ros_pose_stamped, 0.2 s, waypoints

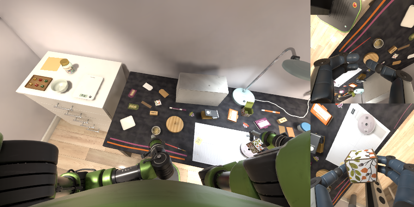R 243 -526 266, 2 -3 -100, -89 -46 0, 50, tips 0 -34 133, 12 34 134, -12 34 134. L 248 -21 236, 22 -11 -97, 87 46 14, 14, tips 0 16 129, 12 -15 131, -12 -15 130. Base. Head 0 62. Camera 96 -1 1015, 47 0 -88, 0 -100 0
right_pose: {position: {x: 0.2434, y: -0.5261, z: 0.2661}, orientation: {x: 0.854, y: -0.520, z: 0.017, w: 0.008}}
right_gripper: {position: 0.0501}
right_thumb: {thumb_x: 0.0000, thumb_y: -0.0336, thumb_z: 0.1329}
right_index: {index_x: 0.0115, index_y: 0.0337, index_z: 0.1340}
right_middle: {middle_x: -0.0115, middle_y: 0.0336, middle_z: 0.1340}
left_pose: {position: {x: 0.2477, y: -0.0214, z: 0.2361}, orientation: {x: 0.517, y: 0.847, z: 0.010, w: 0.123}}
left_gripper: {position: 0.0136}
left_thumb: {thumb_x: 0.0000, thumb_y: 0.0157, thumb_z: 0.1291}
left_index: {index_x: 0.0115, index_y: -0.0149, index_z: 0.1309}
left_middle: {middle_x: -0.0115, middle_y: -0.0152, middle_z: 0.1305}
base: {forward: 0.0000, left: 0.0000, turn_left: 0.000}
head: {pan: -0.001, tilt: 1.081}

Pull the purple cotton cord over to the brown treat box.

right_pose: {position: {x: 0.2433, y: -0.5258, z: 0.2668}, orientation: {x: 0.854, y: -0.520, z: 0.017, w: 0.008}}
right_gripper: {position: 0.0353}
right_thumb: {thumb_x: 0.0000, thumb_y: -0.0306, thumb_z: 0.1321}
right_index: {index_x: 0.0115, index_y: 0.0305, index_z: 0.1335}
right_middle: {middle_x: -0.0115, middle_y: 0.0304, middle_z: 0.1334}
left_pose: {position: {x: 0.2475, y: -0.0213, z: 0.2365}, orientation: {x: 0.518, y: 0.847, z: 0.010, w: 0.123}}
left_gripper: {position: 0.0134}
left_thumb: {thumb_x: 0.0000, thumb_y: 0.0159, thumb_z: 0.1292}
left_index: {index_x: 0.0115, index_y: -0.0149, index_z: 0.1310}
left_middle: {middle_x: -0.0115, middle_y: -0.0151, middle_z: 0.1308}
base: {forward: 0.0000, left: -0.0009, turn_left: 0.000}
